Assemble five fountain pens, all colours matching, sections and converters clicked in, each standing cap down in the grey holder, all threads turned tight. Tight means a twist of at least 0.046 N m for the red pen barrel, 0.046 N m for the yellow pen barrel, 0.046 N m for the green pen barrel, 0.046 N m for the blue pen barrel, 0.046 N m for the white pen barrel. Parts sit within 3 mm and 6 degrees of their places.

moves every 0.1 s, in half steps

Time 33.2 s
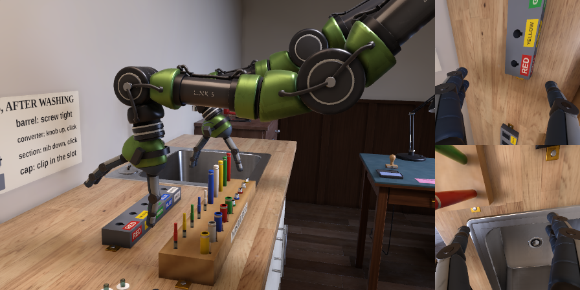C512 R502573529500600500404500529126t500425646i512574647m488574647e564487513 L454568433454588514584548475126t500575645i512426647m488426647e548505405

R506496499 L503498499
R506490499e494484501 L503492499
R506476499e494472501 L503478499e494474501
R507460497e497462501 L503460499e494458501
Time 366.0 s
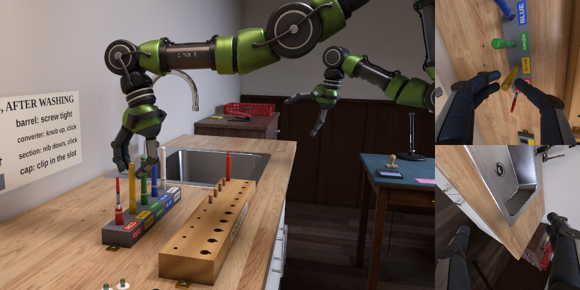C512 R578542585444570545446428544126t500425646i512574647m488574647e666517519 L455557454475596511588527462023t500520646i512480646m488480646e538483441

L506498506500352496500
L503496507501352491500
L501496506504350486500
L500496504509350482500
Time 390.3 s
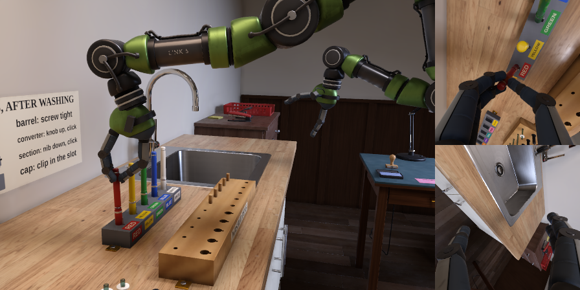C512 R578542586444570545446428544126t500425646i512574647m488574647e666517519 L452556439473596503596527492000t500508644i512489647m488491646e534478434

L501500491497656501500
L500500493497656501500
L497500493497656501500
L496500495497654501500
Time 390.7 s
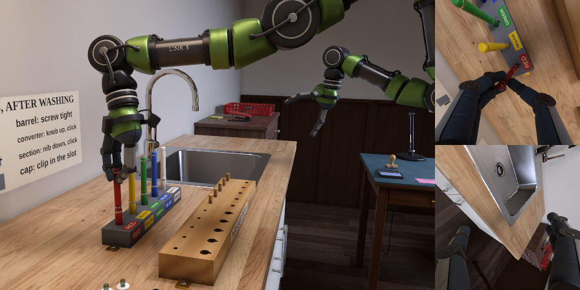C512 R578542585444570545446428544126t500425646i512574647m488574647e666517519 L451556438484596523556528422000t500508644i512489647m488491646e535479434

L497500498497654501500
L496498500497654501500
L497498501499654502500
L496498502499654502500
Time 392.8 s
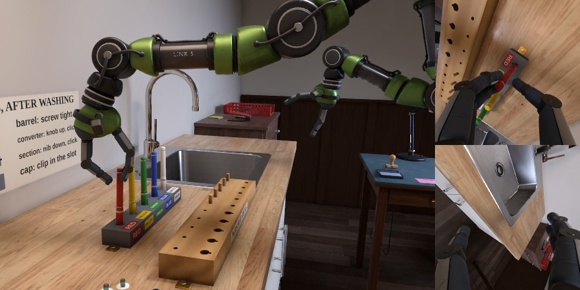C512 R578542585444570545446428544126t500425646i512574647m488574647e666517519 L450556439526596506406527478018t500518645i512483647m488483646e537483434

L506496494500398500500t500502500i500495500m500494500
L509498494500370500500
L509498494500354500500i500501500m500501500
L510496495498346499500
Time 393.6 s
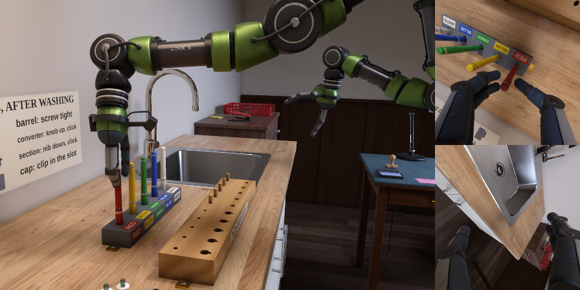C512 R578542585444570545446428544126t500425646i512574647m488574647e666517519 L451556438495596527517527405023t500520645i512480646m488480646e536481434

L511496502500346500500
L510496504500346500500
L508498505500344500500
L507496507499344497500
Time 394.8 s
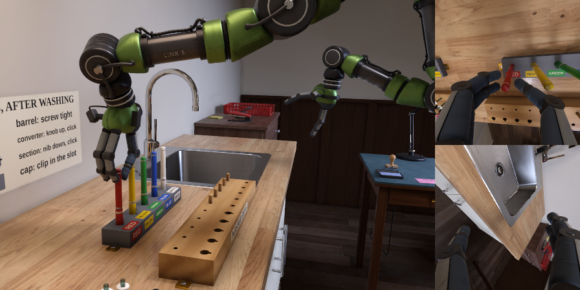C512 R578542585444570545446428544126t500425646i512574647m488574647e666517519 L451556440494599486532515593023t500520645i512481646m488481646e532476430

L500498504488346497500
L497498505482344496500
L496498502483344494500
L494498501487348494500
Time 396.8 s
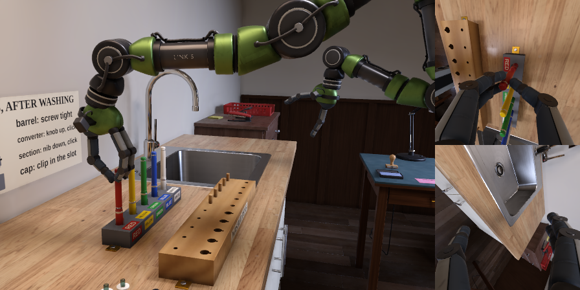C512 R578542585444570545446428544126t500425646i512574647m488574647e666517519 L450556439525596491409527533006t500511646i512489647m488488647e537483434

L507498504502592501500t500499500i500501500m500501500
L508498505504620505500t500496498i500504498m500503499
L510498504512636507500t500491495i500507496m500506497
L511498502517644511500t500488494i500509495m500508496
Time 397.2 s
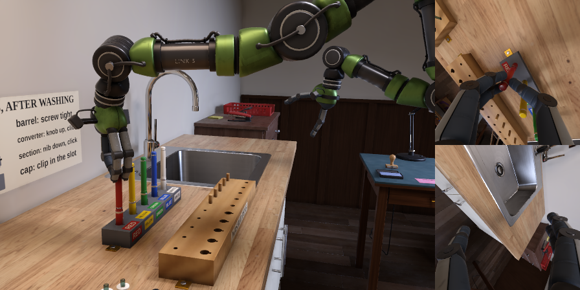C512 R578542586444570545446428544126t500425646i512574647m488574647e666517519 L451556440513597481447523582003t500510645i512491646m488489646e538484433

L510498499521646508500
L508498498520646505500i500508497m500508497
L507498500511648505500
L510498499504646509500
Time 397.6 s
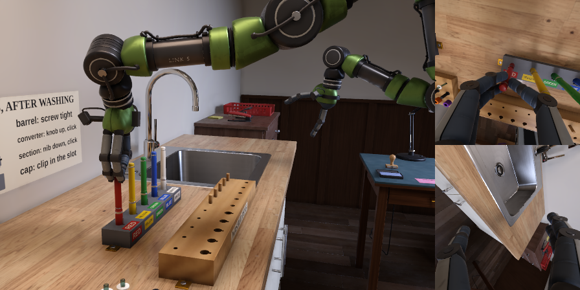C512 R578542585444570545446428544126t500425646i512574647m488574647e666517519 L451556439495599486525515596001t500509644i512492646m488490646e534479430

L512498500494646510500
L512500500486646510500
L510498499484646511500
L511498497486646510500
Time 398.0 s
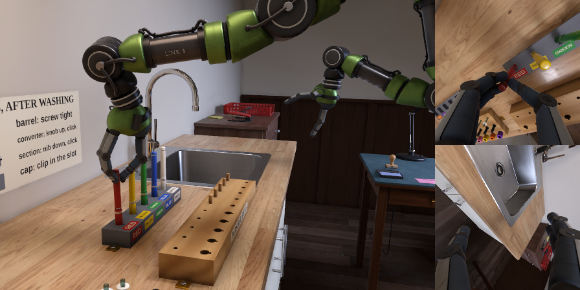C512 R578542586444570545446428544126t500425646i512574647m488574647e666517519 L452556439478597491586523546001t500509644i512492646m488490646e532475432

L510498495492646509500
L507498493495646504500
L503498492498646503500
L500498493499648502500
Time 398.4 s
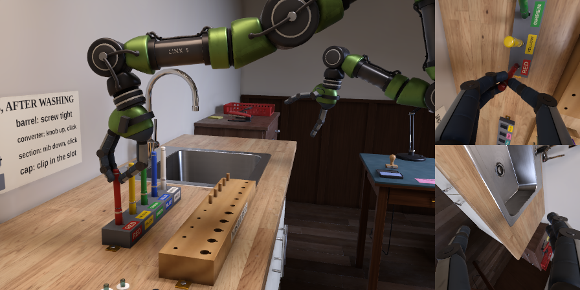C512 R578542585444570545446428544126t500425646i512574647m488574647e666517519 L452557439474596509591527469001t500509644i512492646m488489646e534479434

L500498493500648500500
L499498494498648499500
L498498496498646499500
L497498498497646501500
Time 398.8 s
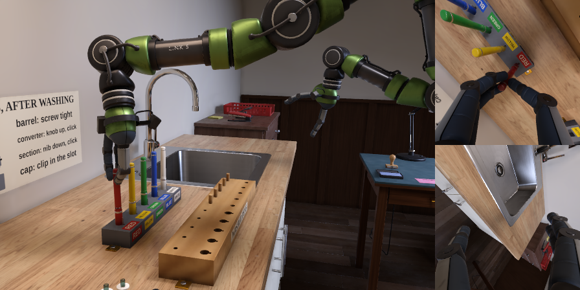C512 R578542585444570545446428544126t500425646i512574647m488574647e666517519 L451557438490596525539527412001t500509644i512492646m488489646e534479434

L498498499497646501500
L497498501499648502500
L496498502499648502500
L496498502499646502500
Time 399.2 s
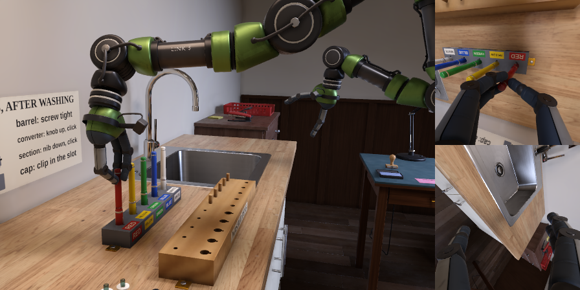C512 R578542585444570545446428544126t500425646i512574647m488574647e666517519 L450557438511596525461527412001t500509644i512492646m488489646e536481434

L496498502499646502500
L497498505499642502500
L499498506499628502500
L500498504499606502500
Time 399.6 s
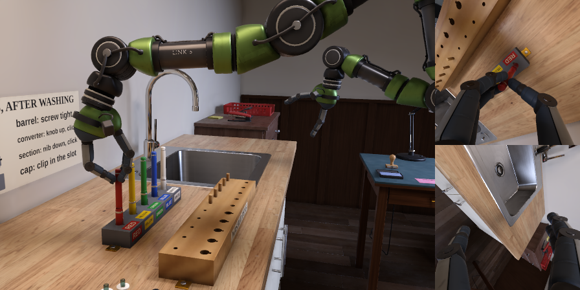C512 R578542585444570545446428544126t500425646i512574647m488574647e666517519 L450557439525596510410527465001t500509644i512492646m488489646e537482434

L501496503499568502500
L502496501500536500500
hold
hold
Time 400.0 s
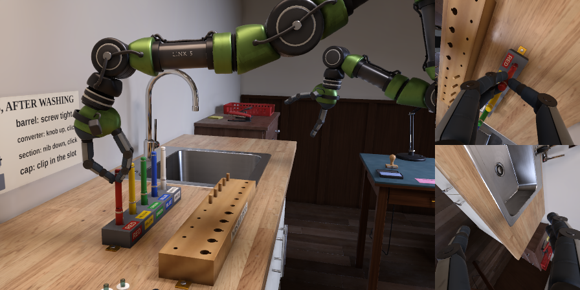C512 R578542585444570545446428544126t500425646i512574647m488574647e666517519 L450557439527596504405527486001t500509644i512492646m488489646e537482434

hold
hold
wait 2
L506496499
hold
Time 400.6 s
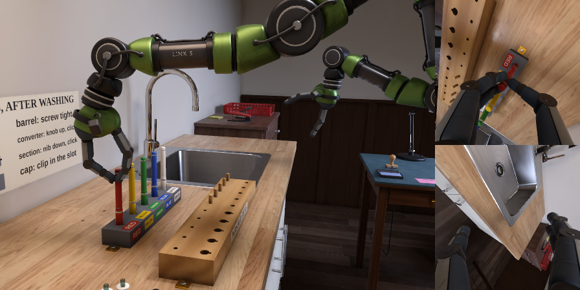C512 R578542585444570545446428544126t500425646i512574647m488574647e666517519 L450557439527596504405527486001t500509644i512492646m488489646e537482434

hold
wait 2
Lt500493497i500506497m500506497
L503496502500498500500t500500499i500499499m500500499
L504496500500494500500t500508501i500491500m500494500
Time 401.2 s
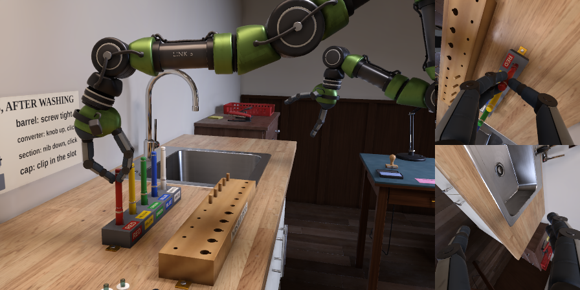C512 R578542585444570545446428544126t500425646i512574647m488574647e666517519 L450556439527596504405527485003t500510644i512491646m488489646e537483434

L503496499500484500500t500511502i500489501m500492501
L504496498499462502500t500511502i500489501m500492501
L505496496500434500500t500506501i500494501
L508496495500398500500i500498500m500498500
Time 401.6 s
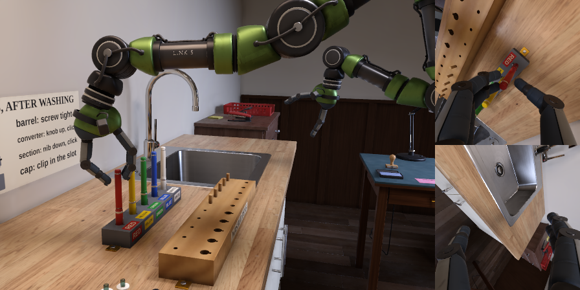C512 R578542585444570545446428544126t500425646i512574647m488574647e666517519 L450556439525596510411527463023t500521646i512480647m488481647e537483434

L509498494500372500500
L509498494499354502500
L509498494499348502500
L509498496499344502500
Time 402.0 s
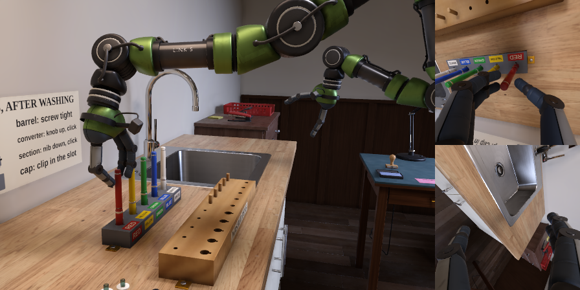C512 R578542585444570545446428544126t500425646i512574647m488574647e666517519 L451556438510596525465527411023t500520646i512481646m488481647e537482434

L511498497500344500500
L512498500498344499500
L512496500498344499500
L512498503498344499500
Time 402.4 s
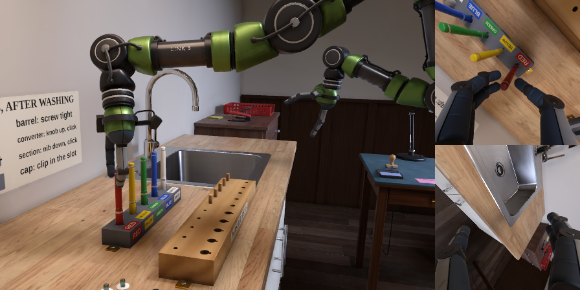C512 R578542585444570545446428544126t500425646i512574647m488574647e666517519 L452556438487596524547527416023t500520646i512481646m488481647e536481434

L510496504500344500500
L508498505501346498500
L507496507501346498500
L506496506500346496500
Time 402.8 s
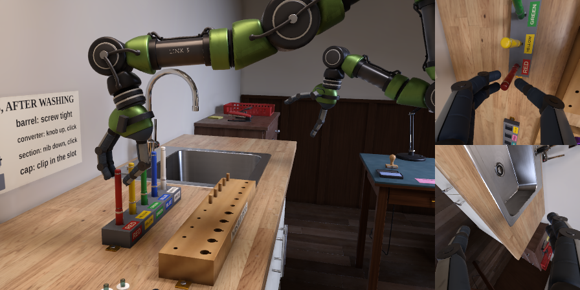C512 R578542585444570545446428544126t500425646i512574647m488574647e666517519 L452556439473596505594527481023t500520646i512481646m488481647e535479434

L505496508503344492500
L503498507509344489500
L500496504515344488500
L499496502517344487500
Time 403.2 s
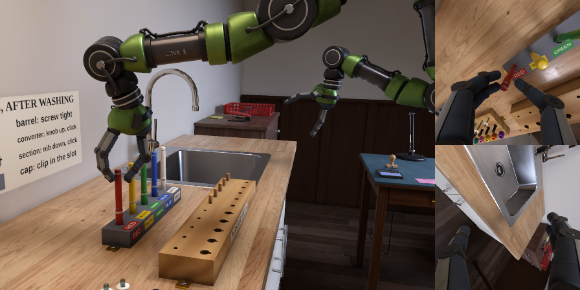C512 R578542586444570545446428544126t500425646i512574647m488574647e666517519 L452556440482598489575521562023t500520646i512481646m488481647e532476433

L497496501517344484500
L499496502509344489500
L499498502500344493500
L500498504489344495500
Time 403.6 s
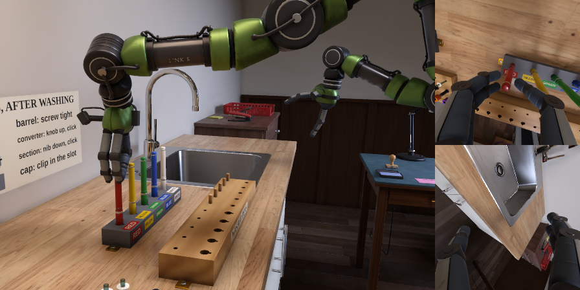C512 R578542585444570545446428544126t500425646i512574647m488574647e666517519 L451556439500599484501516599023t500520646i512481646m488481647e535480430

L497498505482346496500
L496498502483346494500
L496498500485348493500
L497498498493364496500
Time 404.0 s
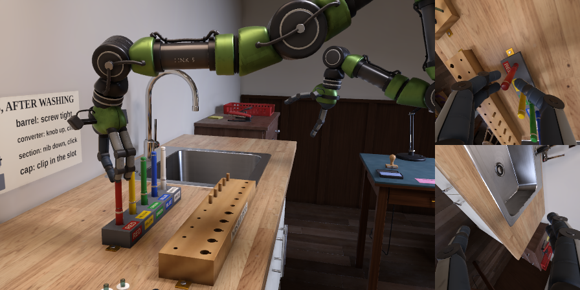C512 R578542586444570545446428544126t500425646i512574647m488574647e666517519 L450556439520596483427526563023t500520646i512481646m488481647e538484433

L497498498498388499500
L498498499500426500500
hold
hold
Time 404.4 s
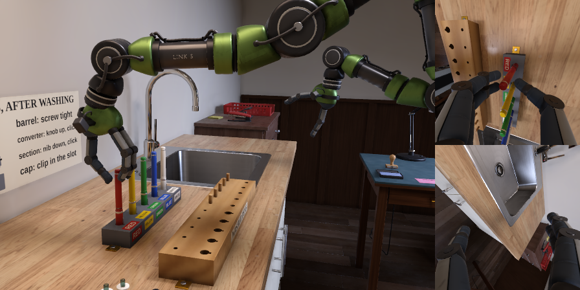C512 R578542585444570545446428544126t500425646i512574647m488574647e666517519 L450556439526596493408527528023t500520646i512481646m488481647e537483434

hold
hold
hold
Lt500495500i500505500m500505500
L503498499500498500500
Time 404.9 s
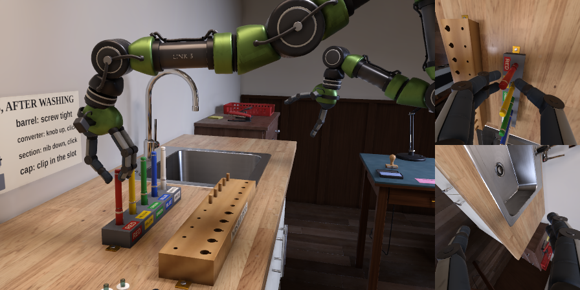C512 R578542585444570545446428544126t500425646i512574647m488574647e666517519 L450556439526596492408527528021t500520646i512481646m488481647e537483434

Lt500495500m500505500
L504498500500496500500t500494500i500505500m500505500
Lt500495500i500505500m500505500
L504498500499502502500t500495500m500505500
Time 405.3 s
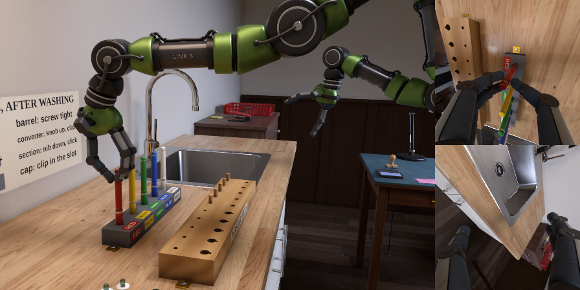C512 R578542585444570545446428544126t500425646i512574647m488574647e666517519 L450556439526596493407527526008t500513646i512487647m488487647e537483434

L504498500499526502500t500494500i500505500m500505500
L505498503500556500500t500499500i500505500m500505500
L507498504502592501500i500501500m500506500
L508498505505620503500t500496498i500503499m500503499
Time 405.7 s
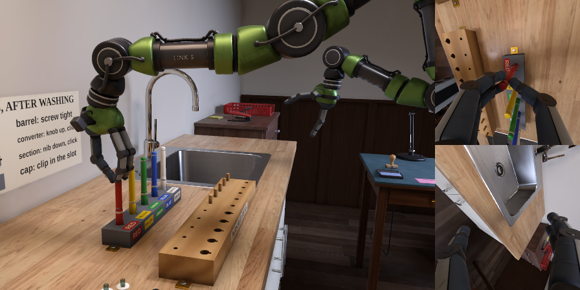C512 R578542585444570545446428544126t500425646i512574647m488574647e666517519 L450556440523596486417527548005t500512647i512490647m488491648e537483434

L510500504511638509500t500490496i500505498m500504498
L511500502517644511500t500485494i500508496m500507496
L510500499521646508500t500485494i500510496m500509496
L508498498520646505500t500487494m500510495
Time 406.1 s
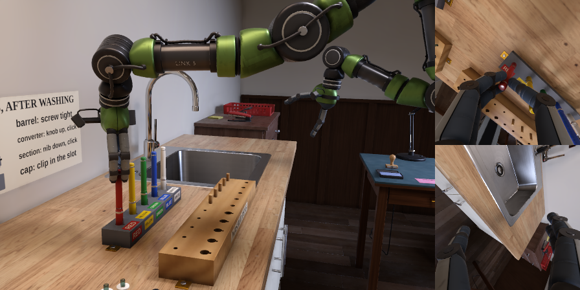C512 R578542586444570545446428544126t500425646i512574647m488574647e666517519 L451556440505598482475519595001t500509645i512490647m488491647e538484431

L508498498513646506500
L510500499504646509500
L512500500494646510500
L512500500486648510500
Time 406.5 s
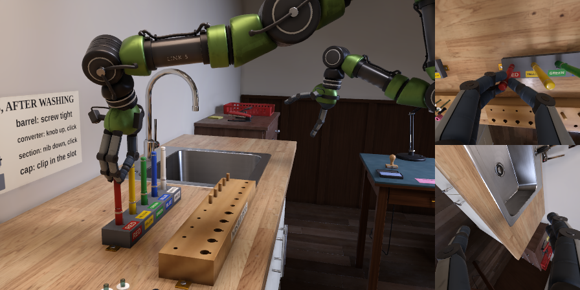C512 R578542585444570545446428544126t500425646i512574647m488574647e666517519 L451556440488599488552517584000t500508645i512490647m488491646e533477430

L511500497484648511500
L509500496485646509500
L509498494490646508500
L505498492494646506500
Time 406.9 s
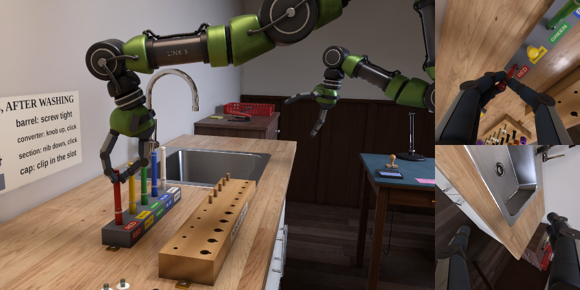C512 R578542586444570545446428544126t500425646i512574647m488574647e666517519 L452557439474597496595526518000t500508645i512490647m488491646e534477433

L504498490498646503500
L501498491499646502500
L500498493498646499500
L499498494498648499500
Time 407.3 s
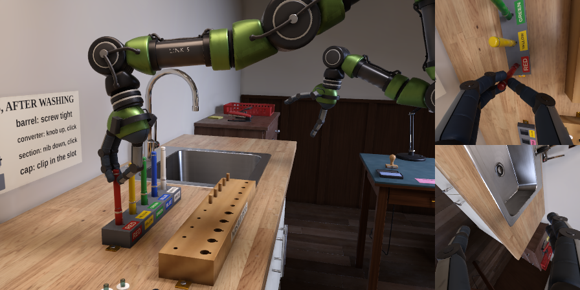C512 R578542585444570545446428544126t500425646i512574647m488574647e666517519 L452557438478596517577527443000t500508645i512490647m488491647e535479434

L497498498498648499500
L497498498500648500500
L497498501499646502500
L497498501499646502500
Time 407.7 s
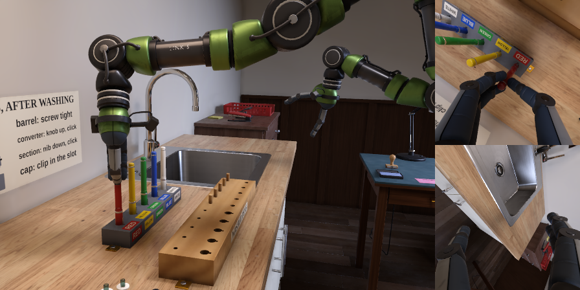C512 R578542585444570545446428544126t500425646i512574647m488574647e666517519 L451557438498596527510528404000t500508645i512490647m488491647e535480434

L496498502499646502500
L496498502499646502500
L497498505499646502500
L497498505499644502500
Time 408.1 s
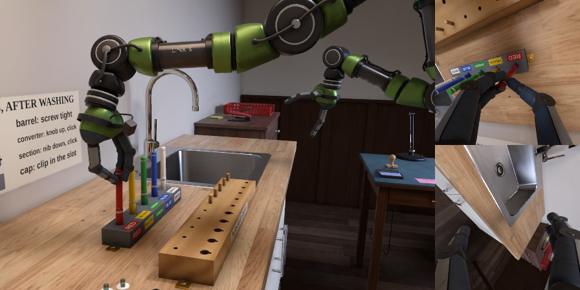C512 R578542585444570545446428544126t500425646i512574647m488574647e666517519 L450557438518596521436528428000t500508645i512490647m488491647e536482434

L499498506499628502500
L500498504499606502500
L502498501501568503500
L503498499502536501500
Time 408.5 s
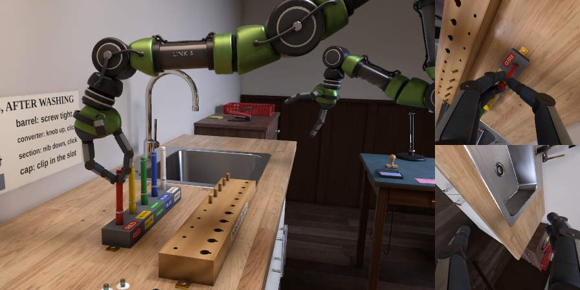C512 R578542585444570545446428544126t500425646i512574647m488574647e666517519 L450557439526596505406527480000t500508645i512490647m488491647e537483434

hold
L503498499500504500500
hold
hold
L504496500500498500500t500491496i500508496m500508497
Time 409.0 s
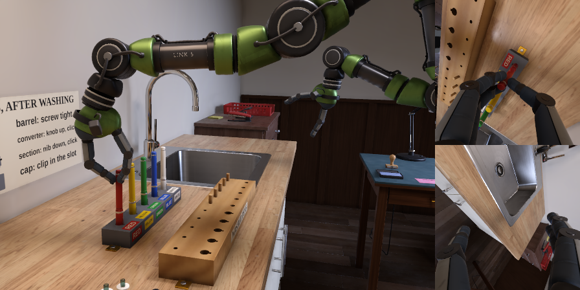C512 R578542585444570545446428544126t500425646i512574647m488574647e666517519 L450557439526596504405527486000t500508645i512490647m488491647e537483434

L504494500500496500500t500500498i500501498m500501498
L504496500500492500500t500509500i500494499m500493499
L503496499500486500500t500512501i500491500m500491500
L504496498500464500500t500512501i500491500m500490500
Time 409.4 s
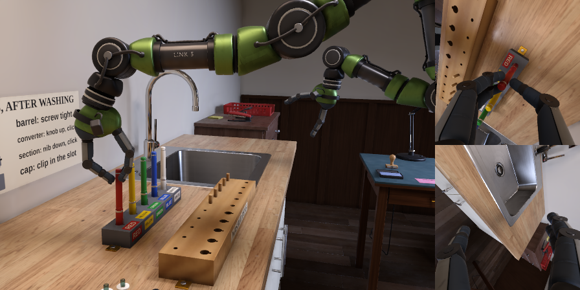C512 R578542585444570545446428544126t500425646i512574647m488574647e666517519 L450557439526596505405527482011t500514645i512486646m488486646e537483434

L505496496500438500500t500507501i500492501m500491501
L506496494500404500500t500502500i500495500
L509498494500378500500i500498500m500498500
L509498494500362500500i500501500m500501500
